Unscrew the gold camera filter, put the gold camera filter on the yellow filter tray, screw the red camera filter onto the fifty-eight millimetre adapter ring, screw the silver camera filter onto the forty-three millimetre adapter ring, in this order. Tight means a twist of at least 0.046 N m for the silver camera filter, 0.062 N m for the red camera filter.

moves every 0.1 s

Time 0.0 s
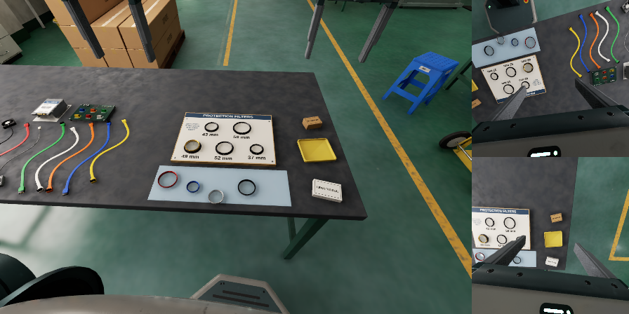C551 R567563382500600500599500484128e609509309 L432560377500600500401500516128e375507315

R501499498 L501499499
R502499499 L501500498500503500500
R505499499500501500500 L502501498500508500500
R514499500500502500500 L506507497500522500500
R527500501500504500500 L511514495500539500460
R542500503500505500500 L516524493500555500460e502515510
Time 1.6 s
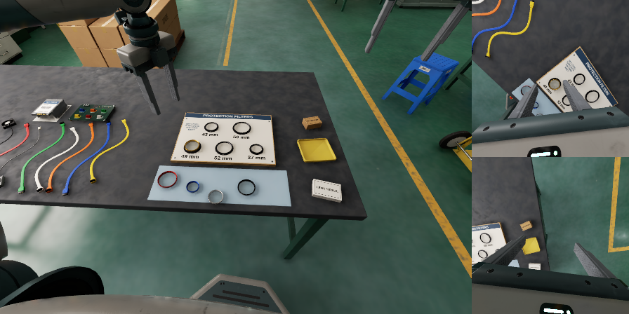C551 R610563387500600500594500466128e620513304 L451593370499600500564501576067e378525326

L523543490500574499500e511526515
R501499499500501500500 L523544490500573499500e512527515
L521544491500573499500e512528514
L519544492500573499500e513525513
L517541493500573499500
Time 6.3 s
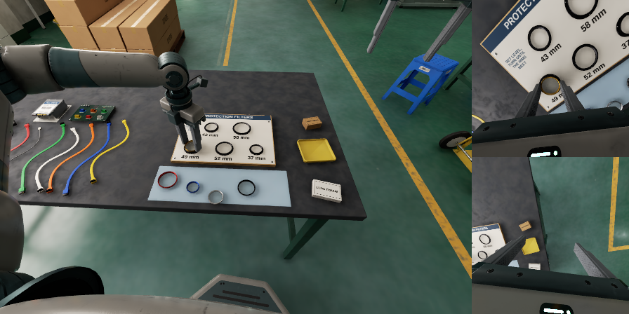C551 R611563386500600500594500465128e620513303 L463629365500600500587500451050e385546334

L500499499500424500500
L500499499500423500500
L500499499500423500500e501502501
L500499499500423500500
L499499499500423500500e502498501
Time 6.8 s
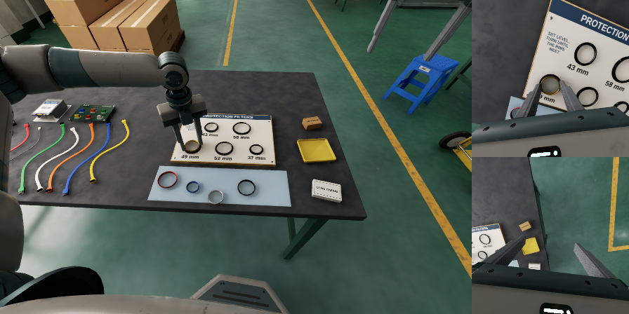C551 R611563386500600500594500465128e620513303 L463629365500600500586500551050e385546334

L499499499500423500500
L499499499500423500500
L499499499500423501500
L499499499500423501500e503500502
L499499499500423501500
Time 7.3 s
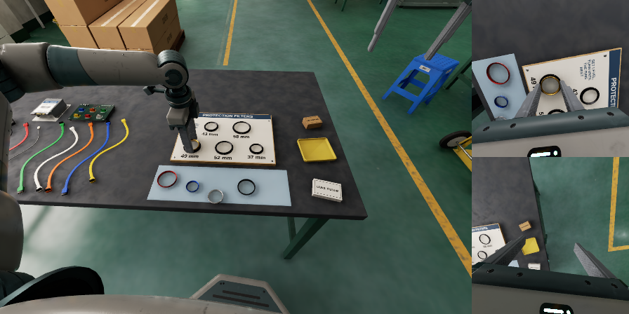C551 R611562386500600500594500465128e620513303 L463628365500600500499500600050e385545334

R500499498 L499499499500423500500
L499499499500423500500
L499499499500423500500e501502501
L499499499500423500500
L499499498500423500500e504498502
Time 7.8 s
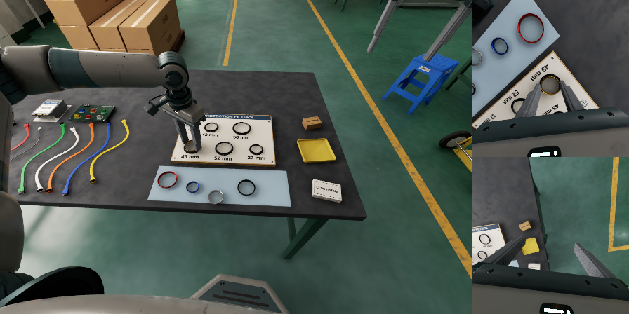C551 R611563386500600500594500465128e620513303 L463629365500600500413500550050e384547334

L499499498499423500500
L499499498499423500500
L499499498499423500500
L500499498500423500500e501501501
L500499498500423500500
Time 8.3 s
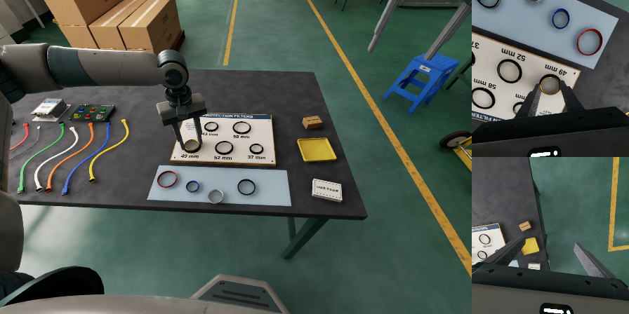C552 R611562386500600500594500465128e620513303 L463628365500600500413500450050e385546334

L500499498500423500500
L500499498500423500500e501501501
L500499498500423500500
L500499499500435500500
L500499499500458500500
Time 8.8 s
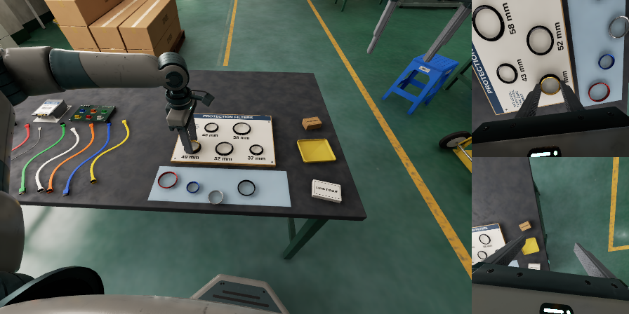C551 R611563386500600500594500465128e621513303 L463629365500600500487500401050e385547334

L500499499500479500500
hold
hold
hold
hold
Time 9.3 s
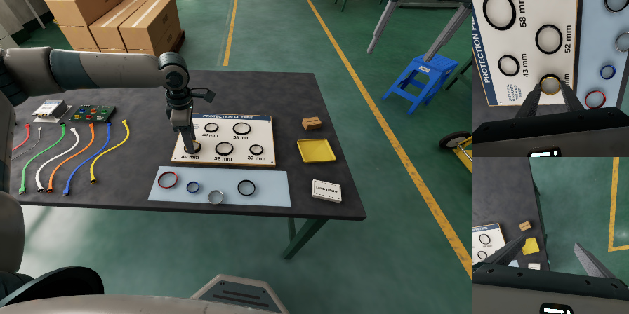C551 R612564386500600500594500465128e621513303 L463629365500600500506500400050e385548334

L500499499500500500510
L500499499500500500509
hold
hold
L500499499500512500500e502496501
L500499499500535500500
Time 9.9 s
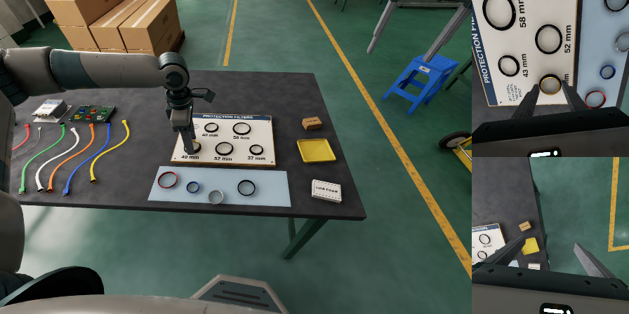C551 R612563386500600500594500465128e621513303 L463629365500600500503500400059e385547334

L500499499500556500500
L500499499500569500500
L500499499500574500500e501501501
L499499499500576500500
L500499499500577500500
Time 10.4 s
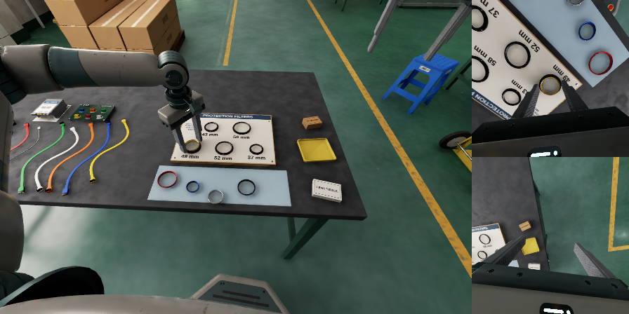C551 R611563386500600500594500465128e620513303 L463629365500600500434500425059e385546334

L500500499500577500500e502498501
L500499499500577500500
L500499499500577500500
L499499499500577500500
L499499499500577500500e501500501
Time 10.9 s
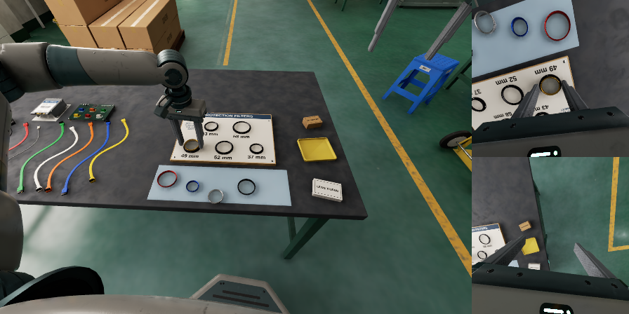C551 R611562386500600500594500465128e620513303 L463628365500600500402500519059e384545334

L499499499500577500500
L500499499500577500500
L500500499500577500500e503501502
L500500499501577500500
L500499499501577500500
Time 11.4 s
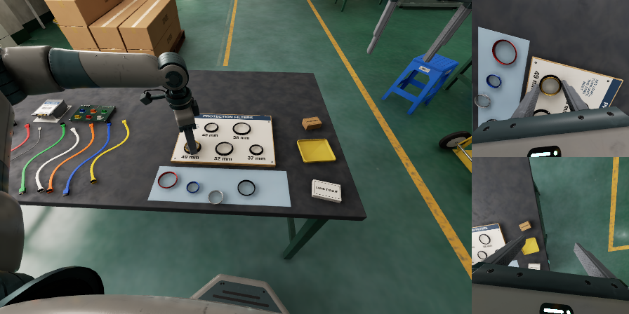C551 R611564386500600500594500465128e621513303 L463630365500600499477501597059e384547334

L500499499501578500500e502499501
L500498499500565500500
L500498500500543500500
L500499499
hold
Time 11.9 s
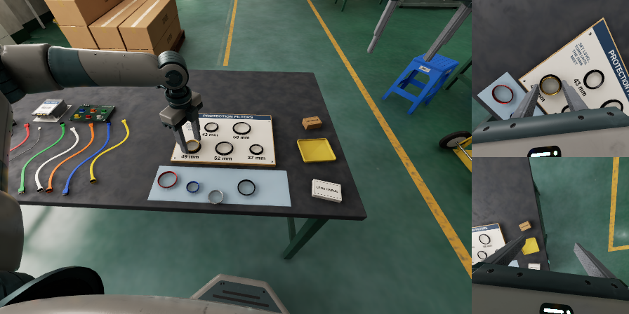C551 R612563386500600500594500465128e620513303 L463629365500600500552500585059e385546334

L500500499500502500496
hold
L500499499500500500496
L500499499
L500499499500500500496
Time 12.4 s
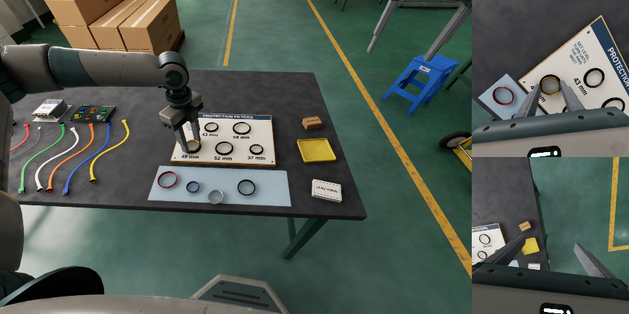C551 R611563386500600500594500465128e620513303 L463629365500600500554500584052e385546334

hold
L500499499501500500496
hold
L500499499500487500505
L500499499500465500500
L500499499500444500500e502499501
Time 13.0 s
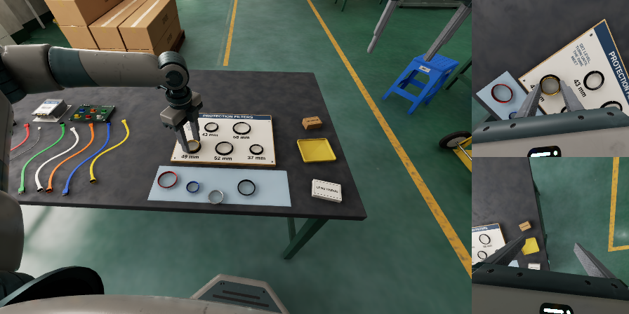C551 R611563386500600500594500465128e620513303 L463629365500600500548500587050e385546334

L500499499500431500500
L500499499500426500500
L500499499500424500500
L500499499500423500500e501501501
L500499499500423500500
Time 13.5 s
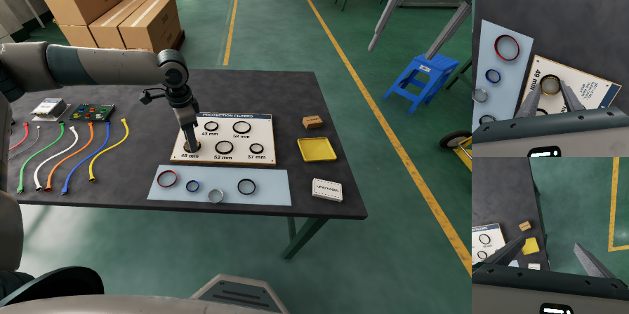C551 R611562386500600500594500465128e620513303 L463628365500600500459500591050e385545334

L499499499500423500500
L499499499500423500500e502499501
L499499499500423500500
R499499499 L499499499500423500500
L499499499500423500500
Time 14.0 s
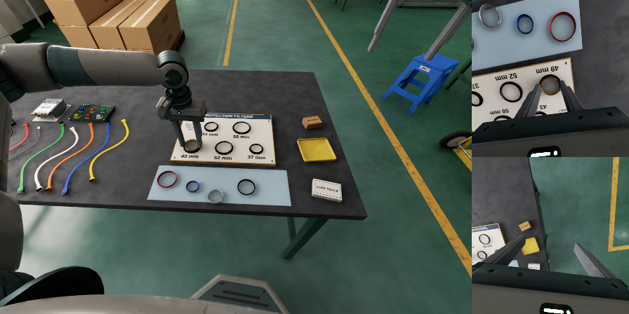C551 R611562386500600500594500465128e620513303 L463628365500600500400500500050e384545334

L499499499500423500500e501502501
L499499499500423500500
L499499499500423500500e502499501
L499499499500422500500
L499499499500422500500
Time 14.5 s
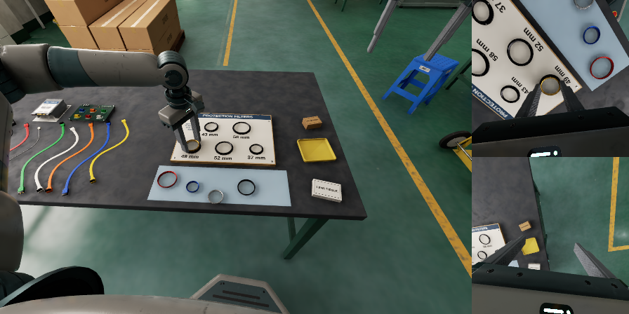C551 R611563387500600500594500465128e620513303 L463629365500600500441500419050e384546334

L499499499500435500500
L499499499500458500500
L499499499500479500500
hold
hold
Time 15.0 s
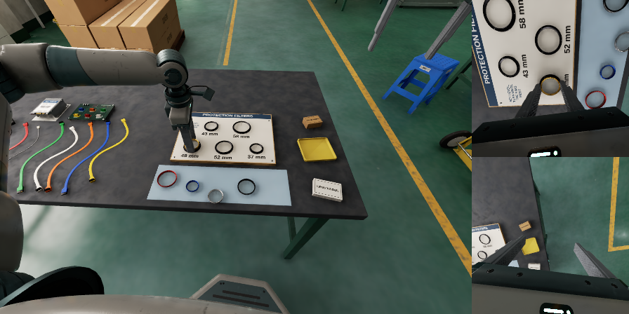C551 R611562386500600500594500465128e620513303 L463628365501600500504500400050e384546334

hold
hold
L499499499500500501510
L499499499500500501509
hold
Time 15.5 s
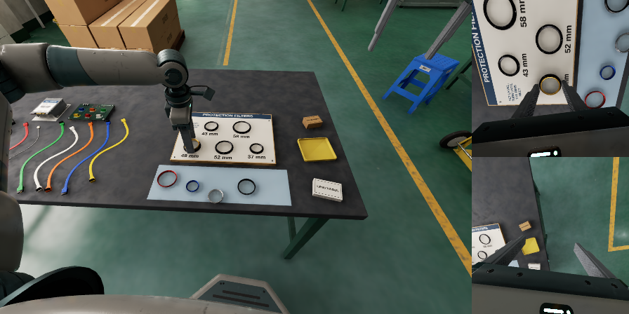C551 R611562386500600500594500465128e620513303 L463628365500600500506500400059e384546334

L500499499500501500500
L500499499500513500500
L500499499500535500500e501499501
L500499499500556500500
L500499499500569500500e501499501
